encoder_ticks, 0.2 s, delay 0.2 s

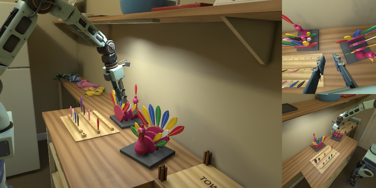R joints 6 28 22 100 -17 35 11, 604 119 1089, 33 8 -94, 23 -97 -1, 33. Torso joints 449. Base. Camera 138 -910 1436, 47 84 -27, 87 -48 3
2113,2364,2299,3186,1860,2448,2175,33,449,0,0,2048

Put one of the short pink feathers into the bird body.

1933,2349,2236,3241,1802,2417,2391,33,449,0,0,2048
